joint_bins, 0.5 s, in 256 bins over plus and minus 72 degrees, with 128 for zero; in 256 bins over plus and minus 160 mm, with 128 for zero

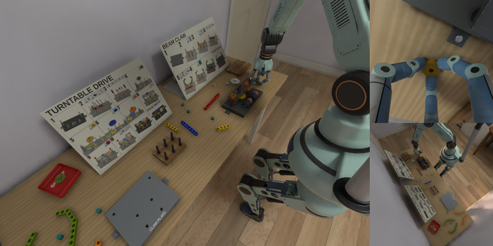R joints 39 34 114 17 25 -46, 315 -291 738, 1 0 -100, 99 -15 1, 20, tips 0 -18 146, 16 9 146, -16 9 146. Torso joints 193. Base. Camera 108 572 1355, 44 -48 -76, -79 -62 -6

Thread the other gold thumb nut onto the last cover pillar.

129 119 129 122 136 106 10 128 128 128 128 128 128 128 128 128 128 128 128 128
